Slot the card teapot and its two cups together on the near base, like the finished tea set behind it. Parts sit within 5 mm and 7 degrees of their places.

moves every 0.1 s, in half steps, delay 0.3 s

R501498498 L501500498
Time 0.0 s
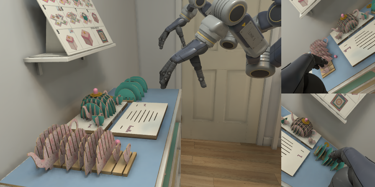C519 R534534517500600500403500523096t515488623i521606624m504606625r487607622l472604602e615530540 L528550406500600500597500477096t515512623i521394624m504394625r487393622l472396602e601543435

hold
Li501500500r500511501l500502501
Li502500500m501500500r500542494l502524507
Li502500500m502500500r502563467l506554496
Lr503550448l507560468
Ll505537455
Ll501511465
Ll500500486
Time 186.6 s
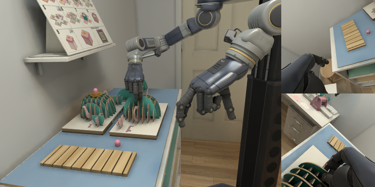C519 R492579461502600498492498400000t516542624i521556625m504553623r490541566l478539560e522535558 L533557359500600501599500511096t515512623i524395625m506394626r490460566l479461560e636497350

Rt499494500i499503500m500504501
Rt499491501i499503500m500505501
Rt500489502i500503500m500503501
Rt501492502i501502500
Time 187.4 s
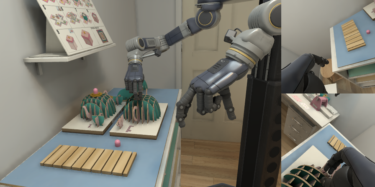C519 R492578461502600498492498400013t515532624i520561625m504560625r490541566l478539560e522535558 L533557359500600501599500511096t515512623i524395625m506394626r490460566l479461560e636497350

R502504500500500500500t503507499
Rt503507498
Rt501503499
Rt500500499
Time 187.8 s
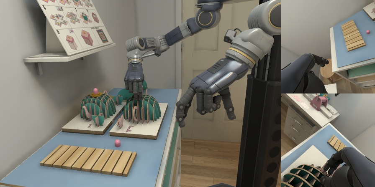C519 R492578461502600499492499400010t517535626i521561625m504559624r490541566l478539560e522535558 L533557359500600501599500511096t515512623i524395625m506394626r490460566l479461560e636497350

R502502498t496497499i502499500m502501500
R502486500t496497499i503499501m502501501
R501464506t496497500
R497454534t499499500
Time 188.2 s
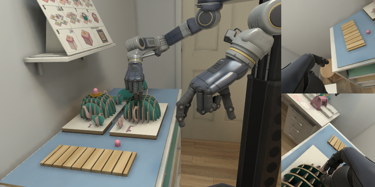C519 R492578462502600499492499400010t518535625i521561625m504559624r490541566l478539560e522535558 L533557359500600501599500511096t515512623i524395625m506394626r490460566l479461560e636497350

R495460569
R492478592500502500500e543492557
R490500602e551498556
R489512604500502500500e558508552
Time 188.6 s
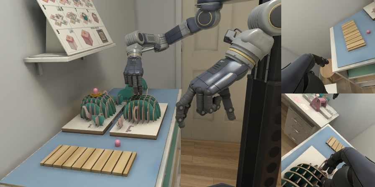C519 R491571466502600499492499400013t514533624i523561626m506560625r490541566l478539560e522533560 L533557358500600501599500511096t515512623i524395625m506394626r490460566l479461560e636497350

R489518604e558510544
R490518602502502500500e555508537
R490516602e552506532
R490514602e547504527
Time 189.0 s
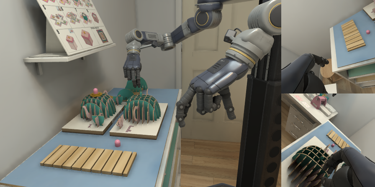C519 R488572488501600498490498400012t514533624i524560626m506560625r490541566l478539560e534533573 L533557359500600501599500511096t515512623i524395625m506394626r490460566l479461560e636497350

R489514604502502502500e544502522
R489516604e539500519
R488516602e531496515
R488516602e524494511
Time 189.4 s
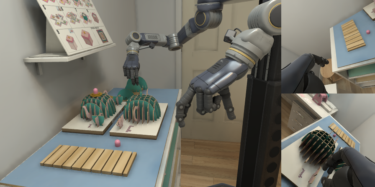C519 R486575511501600499489499401012t514533624i524560626m506560625r490541566l478539560e546535580 L533557359500600501599500511096t515512623i524395625m506394626r490460566l479461560e636497350

R490516602502502500500e518494510
R490514602e514494509
R490514600502502500500e507490508
R491512586e499490504
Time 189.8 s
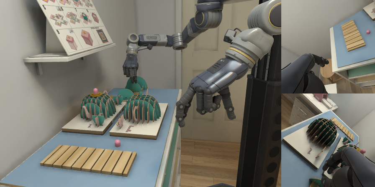C519 R483579533500600499489499401012t514533624i524560626m506560625r490541566l478539560e554534584 L533557359500600501599500511096t515512623i524395625m506394626r490460566l479461560e636497350

R493510570e498492502
R493508558e494492501
R495508552500502500500e493490503
R496506546
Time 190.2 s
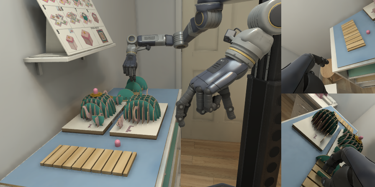C519 R480582554500600500487500401012t514533624i524560626m506560625r490541566l478539560e556533585 L533557359500600501599500511096t515512623i524395625m506394626r490460566l479461560e636497350

R497506542
R498502526502500500500
R502500511
hold
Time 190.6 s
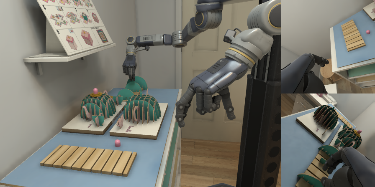C519 R479584565500600499486499401012t514533624i524560626m506560625r490541566l478539560e554531586 L533557359500600501599500511096t515512623i524395625m506394626r490460566l479461560e636497350

hold
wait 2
R502498498
R503500497
hold
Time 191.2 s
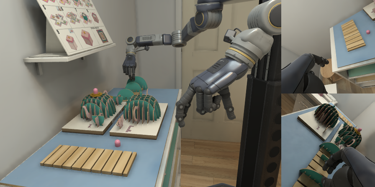C519 R479584567500600500486500401012t514533624i524560626m506560625r490541566l478539560e554531586 L533557359500600501599500511096t515512623i524395625m506394626r490460566l479461560e636497350

hold
R502498500
hold
R502502500
R502514498
R502522498
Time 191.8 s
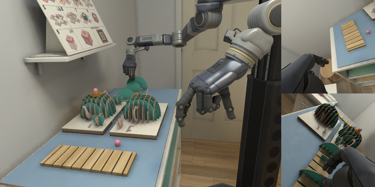C519 R479584567500600500486500401012t514533624i524560626m506560625r490541566l478539560e554531586 L533557359500600501599500511096t515512623i524395625m506394626r490460566l479461560e636497350

R502524498
R502522500
R502520500
R502516500
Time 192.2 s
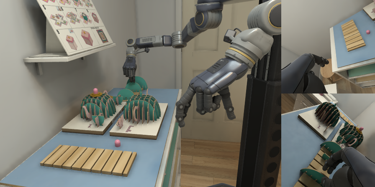C519 R479588567500600500486500401012t514533624i524560626m506560625r490541566l478539560e554532585 L533557359500600501599500511096t515512623i524395625m506394626r490460566l479461560e636497350

R502508500
hold
hold
Rt501507499i498494498m499494497
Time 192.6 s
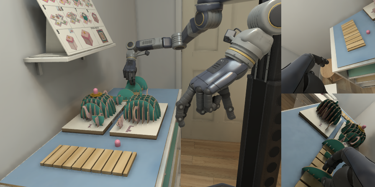C519 R479592567500600500486500401012t514533624i524560626m506560625r490541566l478539560e553534584 L533557359500600501599500511096t515512623i524395625m506394626r490460566l479461560e636497350

hold
Rt501507499i498494498m499494497
Rt501507499i499495498m499495498
Rt501507499i499495498m499495498
Rt501507499i499494498m500495498
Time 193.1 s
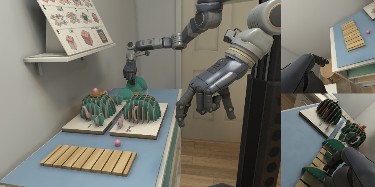C519 R479592567500600500486500401002t515538624i522556624m505555623r490541566l478539560e553534584 L533557359500600501599500511096t515512623i524395625m506394626r490460566l479461560e636497350

Rt501510498m500494497
Rt501513496
Rt502515495i500494498
Rt501514495
hold
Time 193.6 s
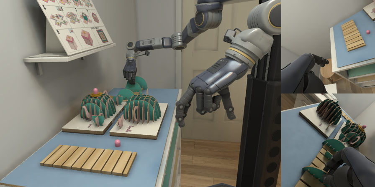C519 R479592567500600500486500401000t515539625i521554624m504552622r490541566l478539560e553534584 L533557359500600501599500511096t515512623i524395625m506394626r490460566l479461560e636497350

hold
R502488498
R502472498
R502456500e502478511
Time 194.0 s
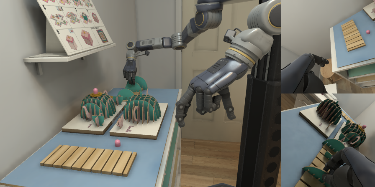C519 R479592567500600500486500401000t515540625i521554624m503553622r490541566l478539560e553534584 L533557359500600501599500511096t515512623i524395625m506394626r490460566l479461560e636497350

R502448500e500476510
R502452500e500478508
R502464498
R502480500
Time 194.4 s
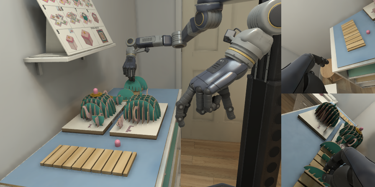C519 R479585567500600500486500401000t515540625i521555624m503552622r490541566l478539560e554532585 L533557359500600501599500511096t515512623i524395625m506394626r490460566l479461560e636497350

hold
hold
hold
R505494479
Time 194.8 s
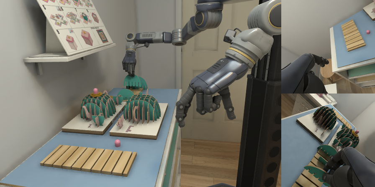C519 R479579567500600500486500401000t515540625i521555624m503552622r490541566l478539560e554528587 L533557359500600501599500511096t515512623i524395625m506394626r490460566l479461560e636497350

R508488457
R508484444
R508482438502498500500e502500500
R510478426e498496502
R511474414e494498499
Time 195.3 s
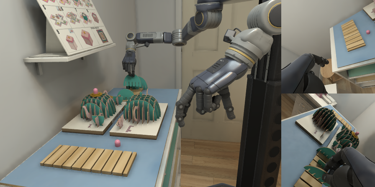C519 R479578562500600500486500401000t515540625i521555624m503552622r490541566l478539560e555529586 L533557359500600501599500511096t515512623i524395625m506394626r490460566l479461560e636497350

R511472404500500498500e487500495
R512472398e477498493
R513470394502500498500e471494492
R513470394e464492488
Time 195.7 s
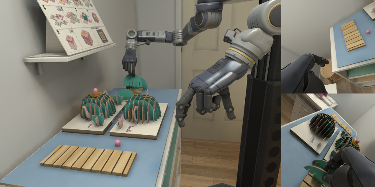C519 R481573546500600501487501401000t515540625i521555624m503552622r490541566l478539560e555529587 L533557359500600501599500511096t515512623i524395625m506394626r490460566l479461560e636497350

R513470394e458488485
R513470394500498500500
R513470396502498500500
R513470396e439480468
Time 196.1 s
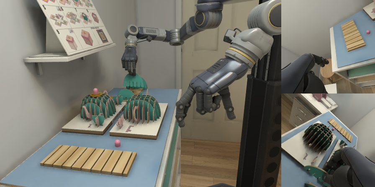C519 R483567523501600503487503401000t515540625i521555624m503552622r490541566l478539560e548528585 L533557359500600501599500511096t515512623i524395625m506394626r490460566l479461560e636497350

R513470394500500498500e436476463
R515472397500500498500e434476455
R515472397e432474444
R513474394502500500500e432474436
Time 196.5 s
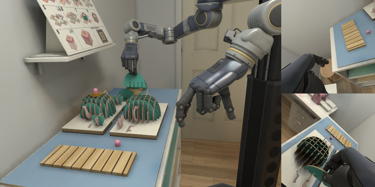C519 R486561500501600504488505401000t515540625i521555624m503552622r490541566l478539560e536524579 L533557359500600501599500511096t515512623i524395625m506394626r490460566l479461560e636497350

R513484394e436476428
R513496396500500500500e445484426
R511524414e459500434
R508546436500500500500
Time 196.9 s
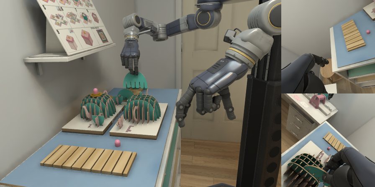C519 R488555477503600506489506401000t515540625i521555624m503552622r490541566l478539560e521518567 L533557359500600501599500511096t515512623i524395625m506394626r490460566l479461560e636497350

R505550466
R505544489
R502526500
hold
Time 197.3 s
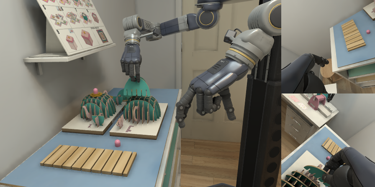C519 R490559457503600507489507401000t515540625i521555624m503552622r490541566l478539560e512517553 L533557358500600501599500511096t515512623i524395625m506394626r490460566l479461560e636497350

hold
hold
hold
hold
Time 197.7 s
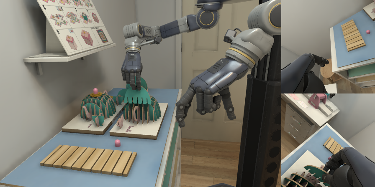C519 R490566455503600507489507401000t515540625i521555624m503552622r490541566l478539560e512521551 L533557359500600501599500511096t515512623i524395625m506394626r490460566l479461560e636497350

R501498504
hold
hold
R503498503
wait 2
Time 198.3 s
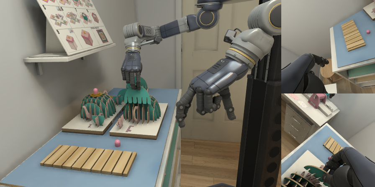C519 R490565455503600507489507401000t515540625i521555624m503552622r490541566l478539560e512521552 L533557359500600501599500511096t515512623i524395625m506394626r490460566l479461560e636497350

R502506502502500500500
R502512502502500498500
R502516502
R502520502
R503528503
R503536503e504514499
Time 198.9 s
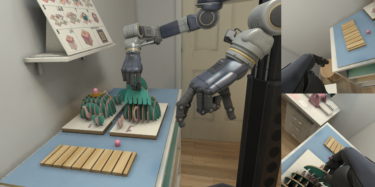C519 R490567456503600508489508401000t515540625i521555624m503552622r490541566l478539560e512521551 L533557359500600501599500511096t515512623i524395625m506394626r490460566l479461560e636497350

R502540502e504514499
R502538502
R502528502
R502520502
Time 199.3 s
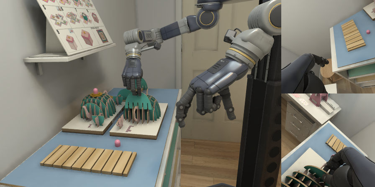C519 R491573456504600508489508401000t515540625i521555624m503552622r490541566l478539560e513524551 L533557359500600501599500511096t515512623i524395625m506394626r490460566l479461560e636497350

R502510502
hold
hold
Rt499496499i500503500m500504501
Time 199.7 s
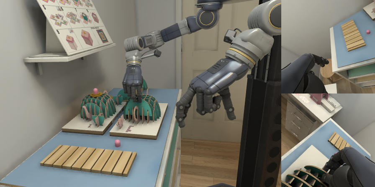C519 R491580456504600508489508401000t515540625i521555624m503552622r490541566l478539560e514528551 L533557359500600501599500511096t515512623i524395625m506394626r490460566l479461560e636497350

Rt500498499i499503500
Rt500498499i499503500m500504501
Rt500494500i499503500m500505501
Rt499495501i501503500m499503501
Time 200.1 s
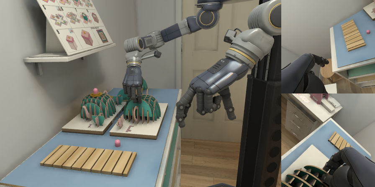C519 R491580456504600508489508401001t515539624i521556624m503554623r490541566l478539560e514528551 L533557359500600501599500511096t515512623i524395625m506394626r490460566l479461560e636497350

Rt499495502
Rt501499501i501500500m500499500
R502500502t502501501
Rt503500501
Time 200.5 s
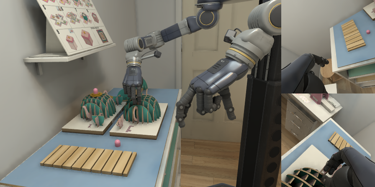C519 R491580456504600508489508401008t515537623i521560624m503559624r490541566l478539560e514528551 L533557359500600501599500511096t515512623i524395625m506394626r490460566l479461560e636497350

hold
Rt499498500m500500501
Rt497498499
R502496502t498497499i502501501m502502501
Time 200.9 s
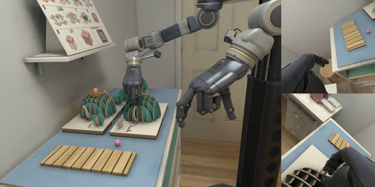C519 R491580456504600508489508401007t517537625i521560624m503558624r490541566l478539560e514528551 L533557359500600501599500511096t515512623i524395625m506394626r490460566l479461560e636497350

R500480508
R498462518500500502500t500498500
R490462545499500506500m502501500
R484472574500500508500e528486557
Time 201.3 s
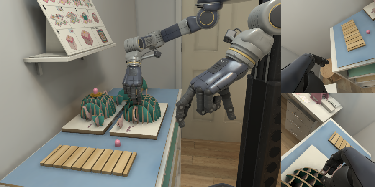C519 R491580456504600508489508401010t515534624i522560625m504559625r490541566l478539560e514528551 L533557359500600501599500511096t515512623i524395625m506394626r490460566l479461560e636497350

R480488592500500508500e541494566
R478504600500500508500e549504564
R478510600500500510500e556510562
R476512597500500510500e558514554
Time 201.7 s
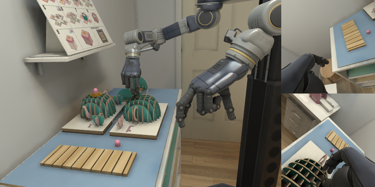C519 R487573467499600508489507401012t515533624i523561625m507561625r490541566l478539560e518525559 L533557359500600501599500511096t515512623i524395625m506394626r490460566l479461560e636497350

R476512597500500510500e557512547
R478512598500500510500e556510541
R478512598500500508500e554510534
R479512596500500508500e549510527
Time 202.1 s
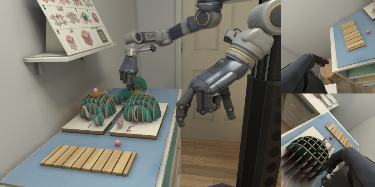C519 R482575489492599507488506401012t515533624i523561625m507561625r490541566l478539560e530527572 L533557359500600501599500511096t515512623i524395625m506394626r490460566l479461560e636497350

R477512595500500510500e550510525
R476512597500500510500e545510520
R477512593500500510500e540510515
R481514586500500508500e533510509
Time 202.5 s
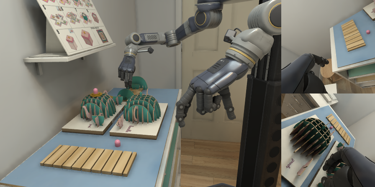C519 R476578510484599506487505401012t515533624i523561625m507561625r490541566l478539560e542529581 L533557359500600501599500511096t515512623i524395625m506394626r490460566l479461560e636497350

R487522561499502506500e520512502
R493526533
R499518512502500502500
R502506502
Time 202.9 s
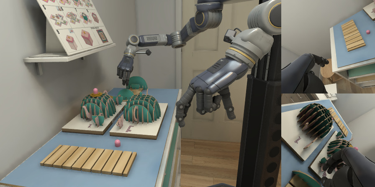C519 R471581529478597506487503401012t515533624i523561625m507561625r490541566l478539560e552532584 L533557359500600501599500511096t515512623i524395625m506394626r490460566l479461560e636497350

hold
R502498500
hold
hold
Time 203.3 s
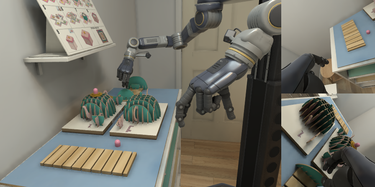C519 R470584532476597506487503401012t515533624i523561625m507561625r490541566l478539560e554534584 L533557359500600501599500511096t515512623i524395625m506394626r490460566l479461560e636497350

hold
R500498498
hold
R502498500
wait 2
R504512499
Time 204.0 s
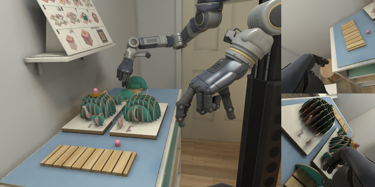C519 R470584532476597506487503401012t515533624i523561625m507561625r490541566l478539560e553534584 L533557359500600501599500511096t515512623i524395625m506394626r490460566l479461560e636497350

R504524499
R502526498
R502522500
R502520500
R502520500
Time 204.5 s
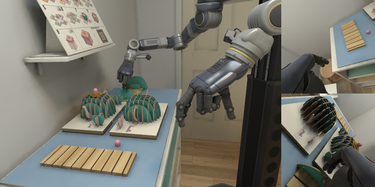C519 R470588532476597506487503401012t515533624i523561625m507561625r490541566l478539560e554535583 L533557359500600501599500511096t515512623i524395625m506394626r490460566l479461560e636497350

hold
R502502500
hold
hold
